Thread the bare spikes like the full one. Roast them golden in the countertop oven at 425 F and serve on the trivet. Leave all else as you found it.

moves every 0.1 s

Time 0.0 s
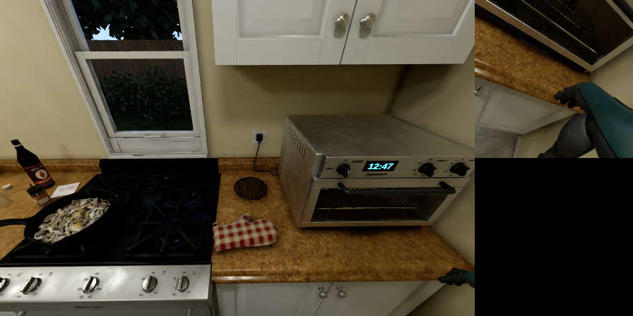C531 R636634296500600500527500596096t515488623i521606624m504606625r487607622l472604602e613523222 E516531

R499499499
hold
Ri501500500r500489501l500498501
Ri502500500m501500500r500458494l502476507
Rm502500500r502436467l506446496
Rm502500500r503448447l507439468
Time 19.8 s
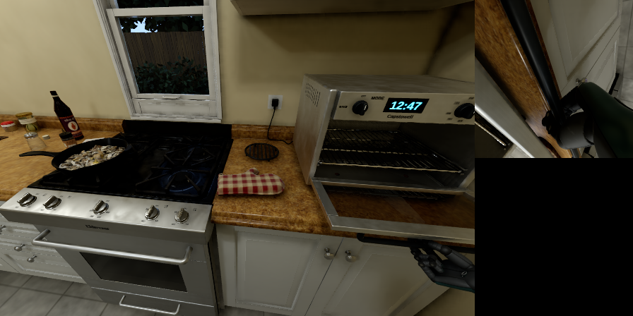C531 R619608323448475581504595532000t515546622i524550625m505547623r490543556l478542551e602615205 E516531

Ri493480490
Rt503518491i494485493m500490494
Rt501506497i498494497m500497498
Rt500499500i500499499m500501500
Rt500499500i500501500m500502500
Rt500498500i500501500m500501499
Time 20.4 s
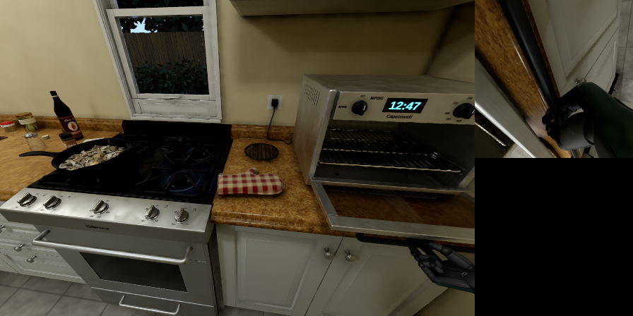C531 R619608323448475582504595531000t515545622i525552626m505551625r490543556l478542551e602615205 E516531

Rt500497500i500501499m500501499
Rt500493501i500505499m500506499r500499501l500499501
Rt499486502i499513499m501514500r500499502l500500503
Rt500481502i498521499m501518499r500498506l500499504
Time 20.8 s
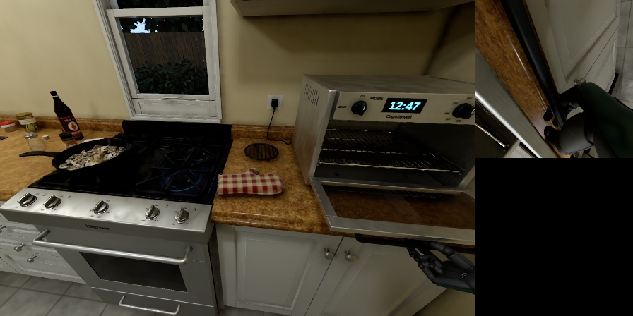C531 R619608323448475582504595531005t515538623i525557625m505558625r490542557l478541552e602615205 E516531

Rt500483502i499517500m502521499r500499504l501497504
Rt500490501i499509501m501514500r500499507l501498505
Rt500494500i500501501m500503501r500499505l500500503
R499498500t500495500m500497501l500500503
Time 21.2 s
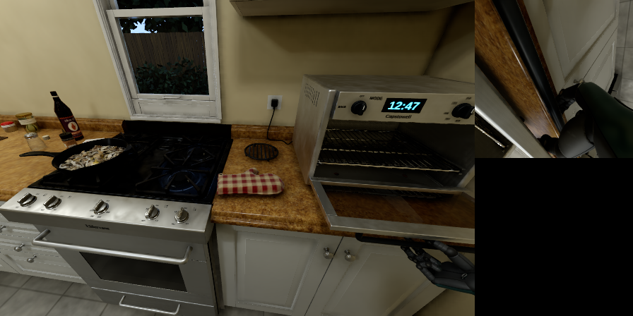C531 R619609323448476582504595531036t515524624i524573625m507577624r490540564l478539558e602615205 E516531

Rt500495500m500495501
Rr500500501
Rt500495500l501500501
hold
Rt500496501
hold
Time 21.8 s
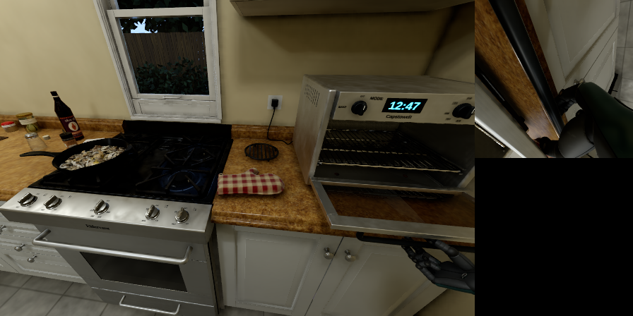C531 R619608323448476582504595531037t515521624i524572625m507572625r490540566l479539560e602615205 E516531

hold
R498500497
R497504485t500499500
R496507471
R495505458500498498500t500502500
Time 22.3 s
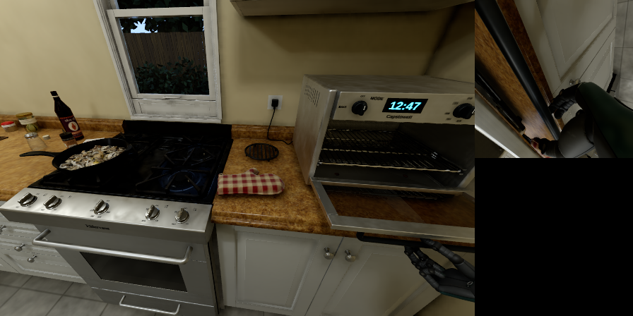C531 R619610317448476582504595531039t515519625i524572625m507572625r490540566l479539560e600616200 E516531

R494496455502496495500
R496475466504491489500t500502500
R499455482507486483500
R499445495508482478500
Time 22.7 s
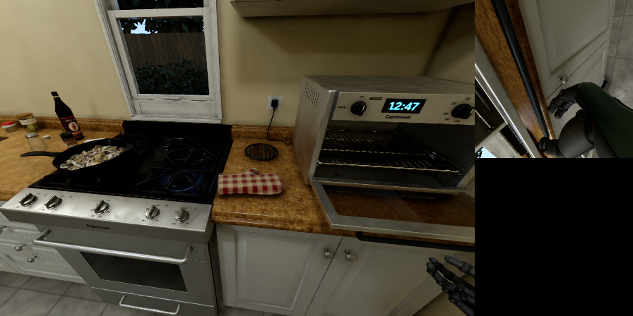C531 R617604305439479577511593535037t515521625i524572625m507572625r490540566l479539560e600613192 E516531

R497450500509481477500
R493462503509480476500
R490475506509480476500
R487485509509480476500
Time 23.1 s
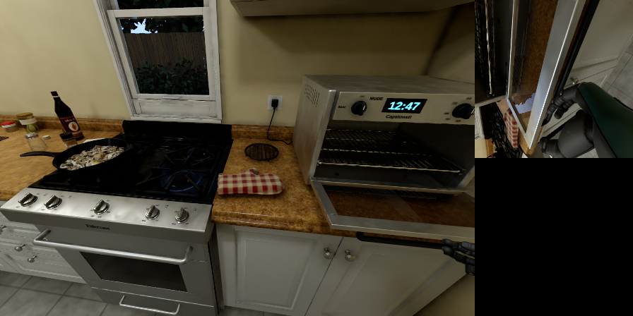C531 R614586304415498552531579553037t515521625i524572625m507572625r490540566l479539560e609602199 E516531

R486491510509480476500
R485493511509481476500
R484493511509481476500
R483492511509481476500
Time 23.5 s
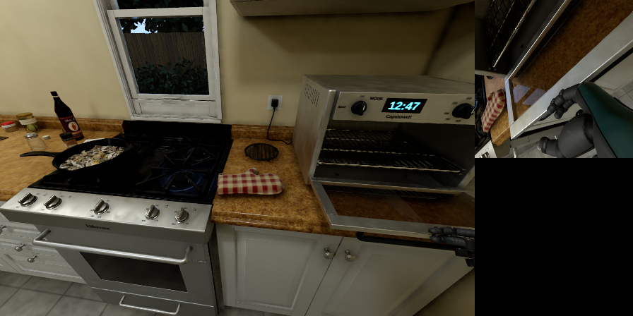C531 R609585307407521531537562569037t515521625i524572625m507572625r490540566l479539560e614595207 E516531

R483492511509480476500
R483492511509481476500
R482492511509481476500
R481492510509481476500
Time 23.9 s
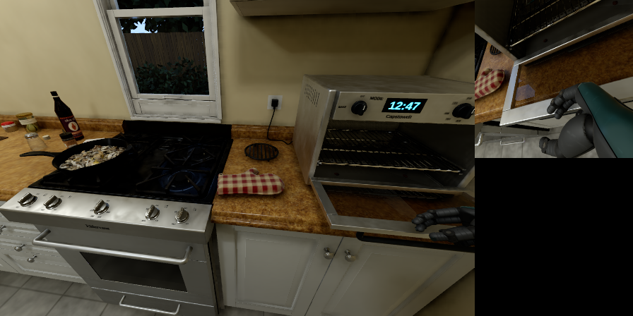C531 R602583312416553508532538587037t515521625i524572625m507572625r490540566l479539560e617590216 E516531

R481493510509480476500
R481493510509480477500
R481493510509481477500
R481493509509481476500
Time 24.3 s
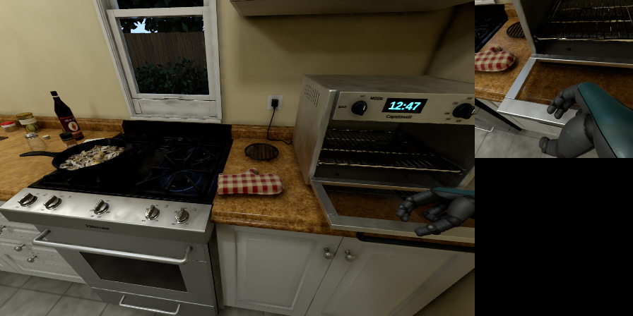C531 R597581315434575496518520596037t515521625i524572625m507572625r490540566l479539560e617588227 E516531

R480493509509481476500
R480494509509480476500
R480494508509480476500
R480495507509481477500
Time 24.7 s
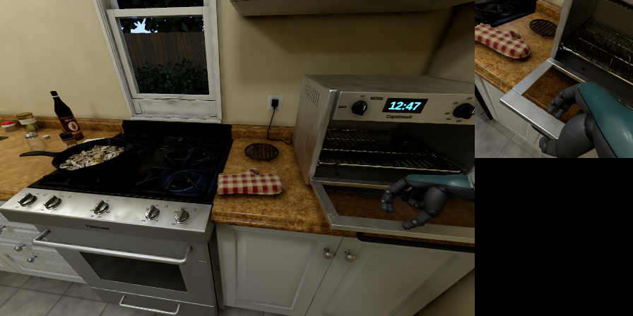C531 R590580319470595493492505600037t515521625i524572625m507572625r490540566l479539560e616585236 E516531

R481495507508482478500
R484496506507485481500
R488497504505489486500
R493498501503494493500
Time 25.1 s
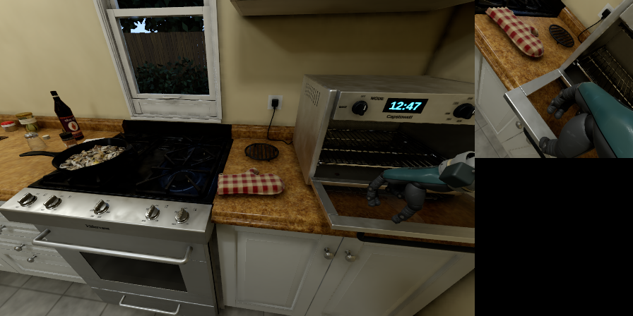C531 R585578322496600498472501596037t515521625i524572625m507572625r490540566l479539560e615584243 E516531

hold
hold
R498500499500500500500
E498500
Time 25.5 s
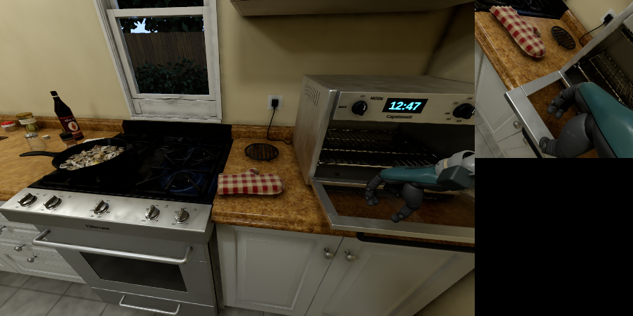C531 R584578322500600500469500595037t515521625i524572625m507572625r490540566l479539560e615583243 E516531

E481504
E451510
E419516
E399520
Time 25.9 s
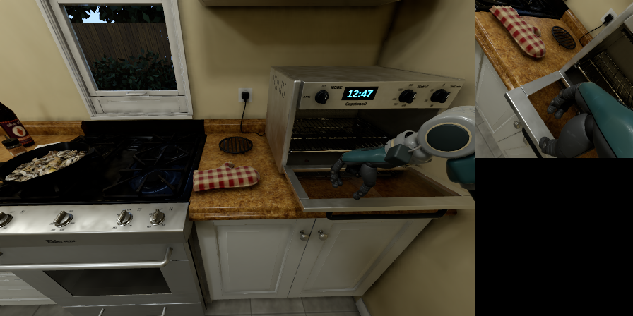C533 R564577338500600500451500587037t515521625i524572625m507572625r490540566l479539560e610583266 E504533

E400520
E423516
R499499499
hold
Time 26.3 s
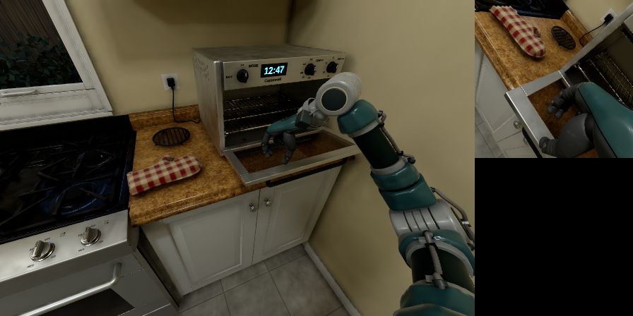C537 R526576353500600500426500568037t515521625i524572625m507572625r490540566l479539560e592581299 E487537

hold
hold
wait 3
B500500499
B500500496
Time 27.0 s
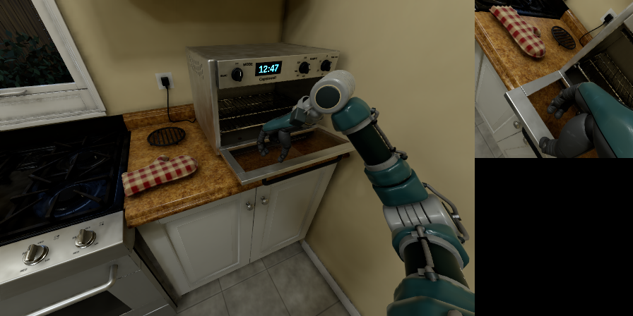C537 R525576354500600500425500567037t515521625i524572625m507572625r490540566l479539560e591581301 E486537

B500500491
B500500486
B500500481
B500500476
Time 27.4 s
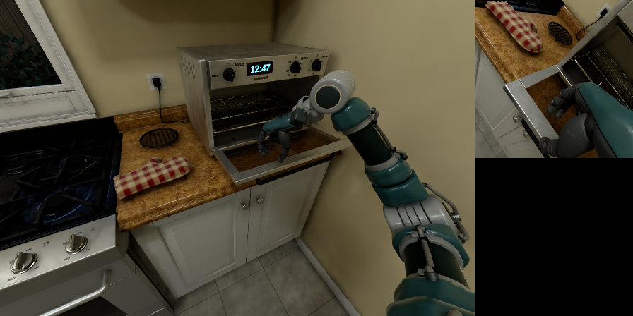C537 R525576354500600500425500567037t515521625i524572625m507572625r490540566l479539560e590581301 E486537

B500500472
B500500467
B500500463
B500500458
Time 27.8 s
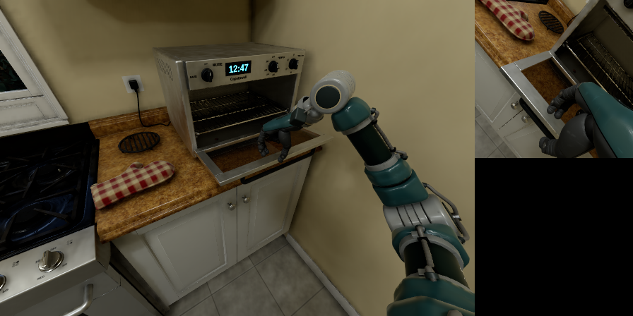C537 R525576354500600500425500567037t515521625i524572625m507572625r490540566l479539560e590581302 E486537

B500500454
B500500450
B500500446
B500500442
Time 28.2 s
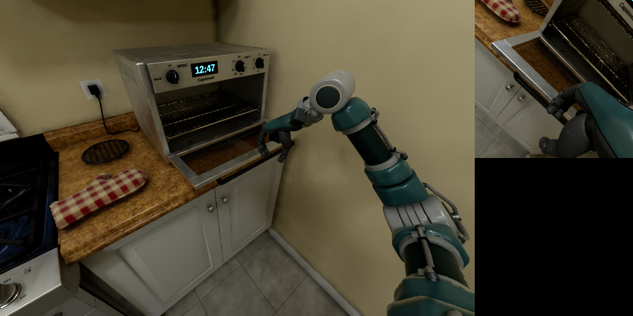C537 R525576354500600500425500567037t515521625i524572625m507572625r490540566l479539560e589581302 E486537

B500500438
B500500435
B500500432
B500500428
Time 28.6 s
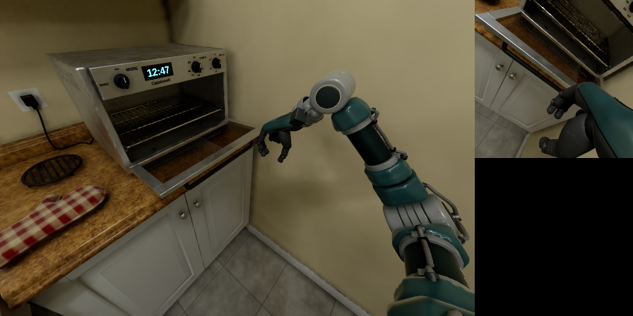C537 R525576353500600500425500567037t515521625i524572625m507572625r490540566l479539560e589581303 E486537

B500500425
B500500422
B500500420
B500500417
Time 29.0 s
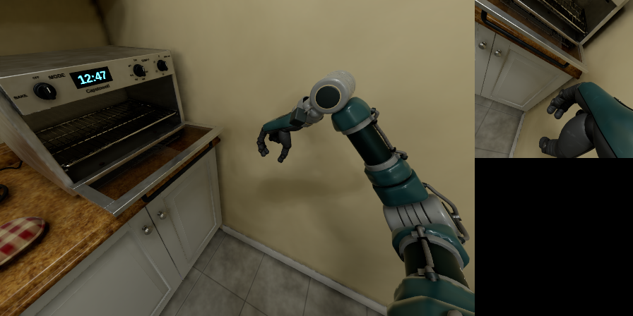C537 R525576353500600500425500567037t515521625i524572625m507572625r490540566l479539560e591581301 E486537

B500500416
B500500414
B500500412
B500500410
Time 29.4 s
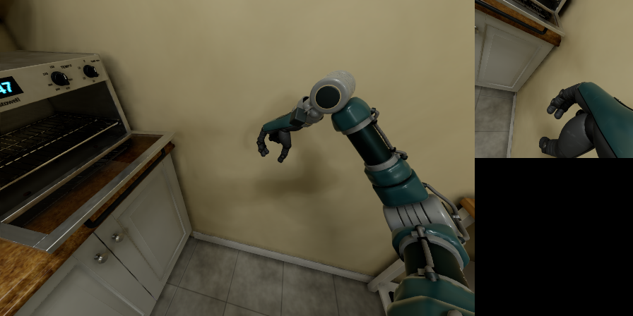C537 R525576353500600500425500567037t515521625i524572625m507572625r490540566l479539560e588581303 E486537

B500500409
B500500409
B500500408
B500500408
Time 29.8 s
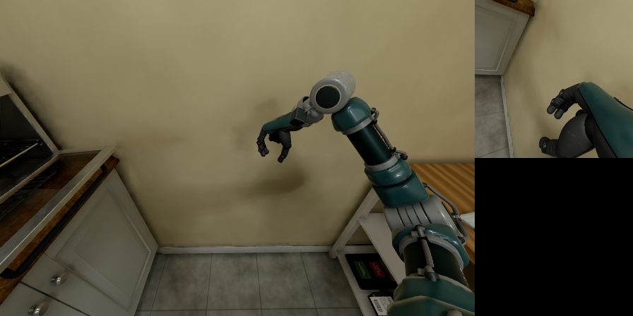C537 R525576353500600500425500567037t515521625i524572625m507572625r490540566l479539560e588581304 E486537

B500500407
B500500407
B500500408
B500500409
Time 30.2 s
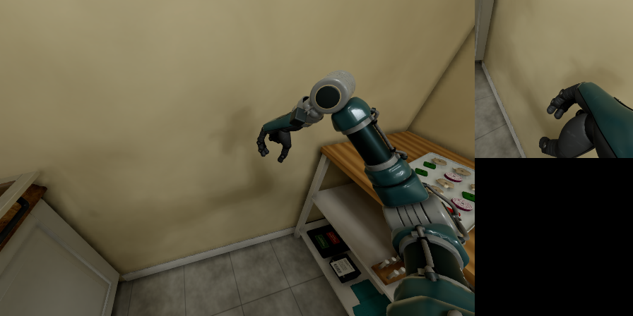C537 R525576353500600500425500567037t515521625i524572625m507572625r490540566l479539560e591581301 E486537

B500500410
B500500410
B500500412
B500500414
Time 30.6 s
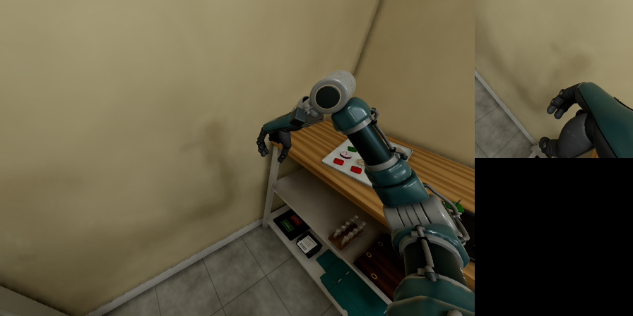C537 R525576354500600500425500567037t515521625i524572625m507572625r490540566l479539560e588581303 E486537

B500500416
B500500417
B500500420
B500500423
